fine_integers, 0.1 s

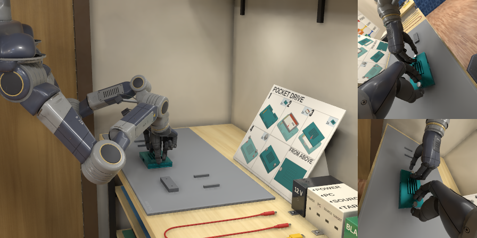R 501 -12 40, 0 -1 -100, 49 87 -1, 23, tips 14 28 125, 24 65 125, 6 67 125, -10 40 63, -22 39 57. L 499 108 39, 0 0 -100, -21 98 0, 23, tips 15 -28 124, 24 -66 125, 6 -65 125, -10 -40 61, -21 -39 56. Base. Camera 110 -1536 575, 28 93 -25, 96 -29 0
50119,-1204,3983,-7902,-30396,227,2343,1445,2782,12450,2394,6514,12524,636,6735,12517,-977,3980,6342,-2162,3912,5695,49949,10848,3938,3361,-31189,7,2303,1501,-2768,12425,2401,-6599,12516,638,-6543,12479,-1010,-4012,6150,-2141,-3914,5577,0,0,0

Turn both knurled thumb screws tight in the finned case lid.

50187,-1275,3925,-448,-31346,85,2243,1451,2811,12451,2395,6614,12543,657,6613,12502,-977,3980,6542,-2154,3924,5808,49923,10786,3980,10546,-29536,20,2226,1514,-2718,12402,2401,-6499,12516,637,-6544,12484,-1014,-4005,6301,-2141,-3914,5977,13,-5,-1
